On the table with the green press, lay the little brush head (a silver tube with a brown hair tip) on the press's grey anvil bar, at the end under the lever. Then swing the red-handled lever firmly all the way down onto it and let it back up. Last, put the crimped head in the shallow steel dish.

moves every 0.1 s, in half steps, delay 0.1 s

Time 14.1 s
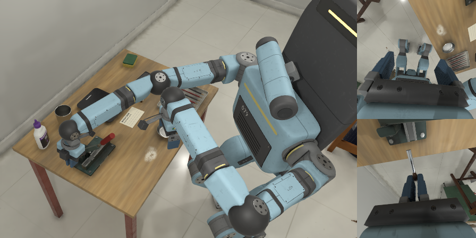C549 R421782421493599486588500453009e501725490 L513719417500600500470500595094e564688332

R500512502
hold
hold
hold
R500512504502500500500
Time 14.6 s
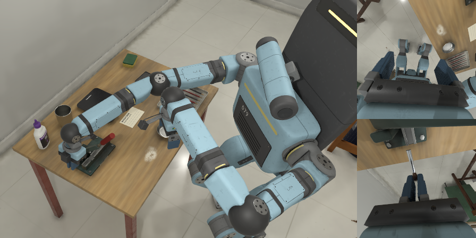C549 R421783421492599486588500453009e501726491 L513719417500600500470500595094e564688332

R503528508504500498500
R508548515507500495500
R513560523513500494500
R518552534519500492500
R523538540521500487500
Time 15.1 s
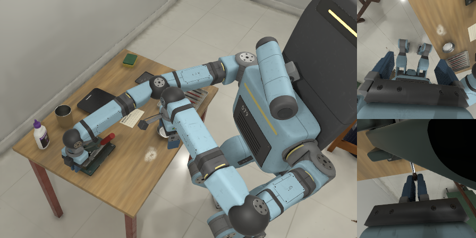C549 R423795427497600496588501453009e501732491 L513719417500600500470500595094e564688332

R518524532517500490500
R510518519511500495500
R503510510
hold
R500500500
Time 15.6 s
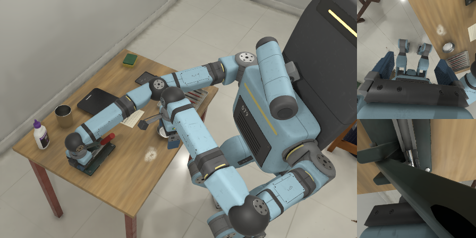C549 R426800432502600505588500453009e501734491 L513719417500600500470500595094e564688332

hold
R500500500500500500512
R500500500
hold
hold
hold
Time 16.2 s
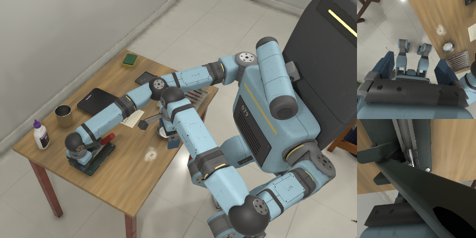C549 R426800432502600505588500453021e501734491 L513719417500600500470500595094e564688332

hold
R498488496
R495472491498500500500
R494448485494500503500
R494428483494498503496
R503410488498488500500e498444500 Le500500500
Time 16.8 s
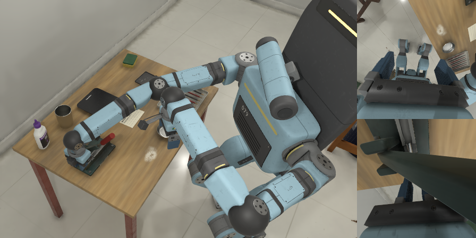C549 R425789429501600502589500454021e501729490 L513719417500600500470500595094e564688332

R515402492504478498491
R529394503504468500500
R540394511500460500496
R542396517496458500500e489418574
R544400515496458500494e498424565
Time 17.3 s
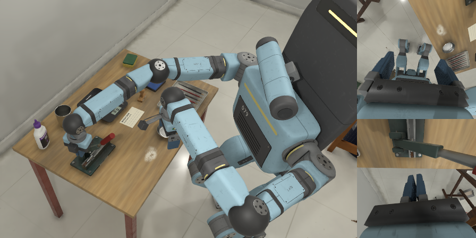C549 R432763429500600503598500480006e499708504 L513719417500600500470500595094e564688332

R546412515498460498500e503438558
R548430514498466498500
R550456516498476498500
R548480516498484498500
R538496512
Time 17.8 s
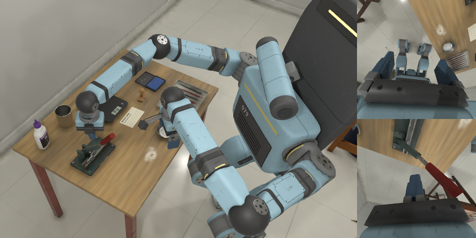C549 R446744434499600500599501512000e499695519 L513719417500600500470500595094e564688332

R525506507500498498500
R512506503
hold
hold
R509512495
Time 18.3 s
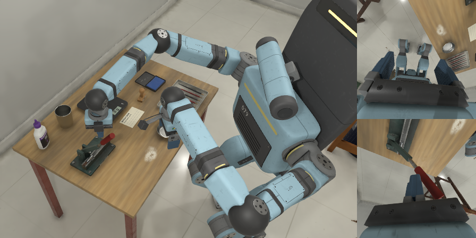C549 R450745435500600500599500513000e499695522 L513719417500600500470500595094e564688332

R523524489e500500500
R540540479e500502498
R555556471e497510494
R563578466
R563592466
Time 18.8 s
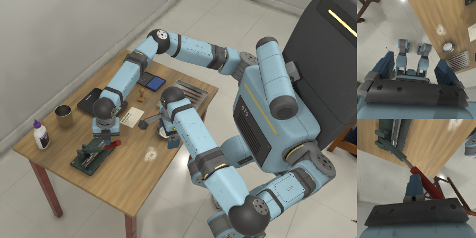C549 R460755429500600500599500513000e498698521 L513719417500600500470500595094e564688332

R557598471
R548598476e493536479
R534588484e496530480
R521572489
R513554494
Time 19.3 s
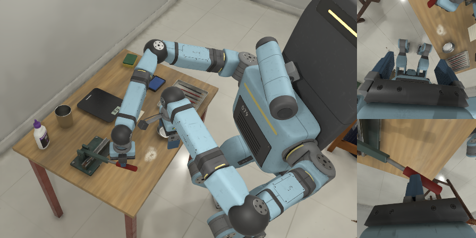C549 R472780423500600500599500513000e496707516 L513719417500600500470500595094e564688332

R508538497
R504528498
R504524498
R504528498
R504534498
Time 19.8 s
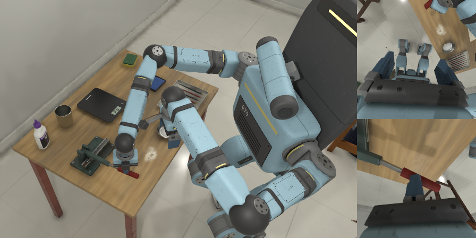C549 R474787422499600499599501512000e496711515 L514719418500600500470500595094e564688332

R504536498
hold
hold
R502522498
R500506500
R494474503e502482504
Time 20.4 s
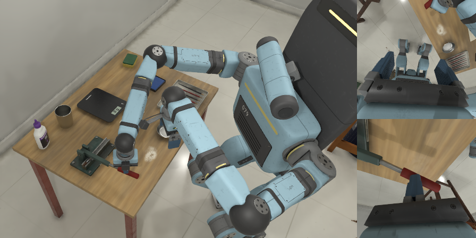C549 R474787422500600500599500512000e496711515 L514719417500600500470500595094e564688332

R487438508e505462509
R473406513e506456517
R464398518e509454521
R451402526e508458519
R443406529e506468517
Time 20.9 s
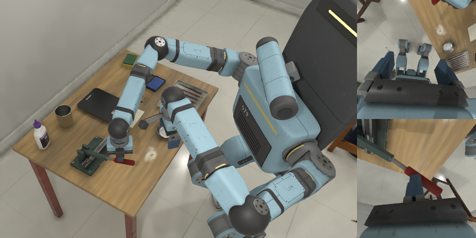C549 R466764426500600500599500513000e498700520 L513719417500600500470500595094e564688332

R443418529e506474513
R447434528e505478507
R453450526
R462464521
R472476515
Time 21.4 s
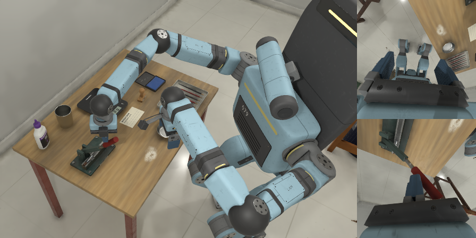C549 R451746434500600500599500513000e499695522 L513719417500600500470500595094e564688332

R481484510
R491492505
hold
hold
R487496495
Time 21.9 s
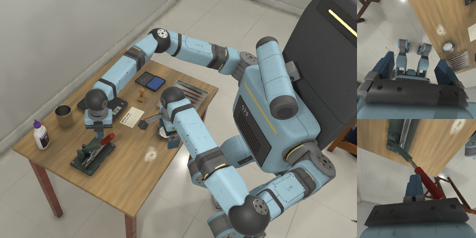C549 R450745435500600500599500513000e499695522 L513719417500600500470500595094e564688332

R471494489500502500510
R454512483502512500506
R444538482502522500509
R442570483502532502500e496546436
R444596484504542502508e500560432
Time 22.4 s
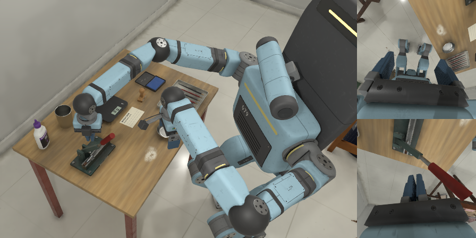C549 R437752431501600501600499497008e499702509 L513719417500600500470500595094e564688332

R450608484504546500500e503574427
R454612485502546502503e507580427
R461612491500542502500
R469608496498534502500
R482596504498522502500
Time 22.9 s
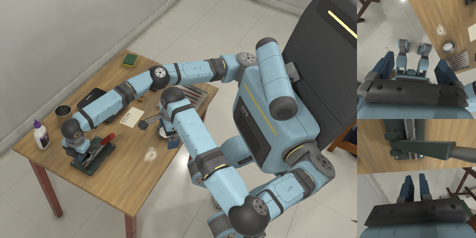C549 R425782428502600502591499458016e501724491 L513719417500600500470500595094e564689332

R495582511500512502500
R501564512502504502500
R505550511504500500500
R507536509
R505526509502500500500
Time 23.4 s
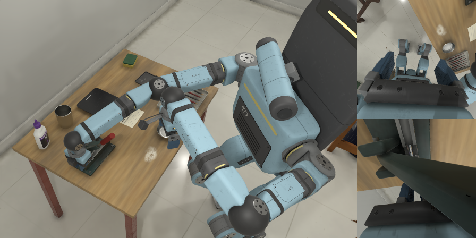C549 R426799431502600504589500454016e501734491 L513719417500600500470500595094e564689332

R503512506
R500506502
R500506502
hold
hold
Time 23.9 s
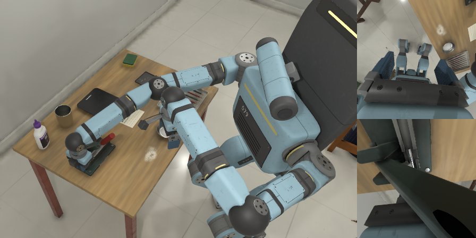C549 R426800431502600504589500454016e501734492 L514719417500600500470500595094e564689332

R500502502
R500500502502500498484
hold
R500500500500500500500
hold
hold
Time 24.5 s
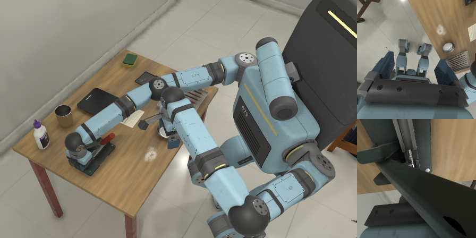C549 R426800432502600505589500454009e501734491 L513719417500600500470500595094e564689333

hold
R497486492496500502500e500486498
R490474483493500505500e501484490
R482466464481500510500e499488494
R474462449472500515500e498488502
R475444461477498513500e498472500
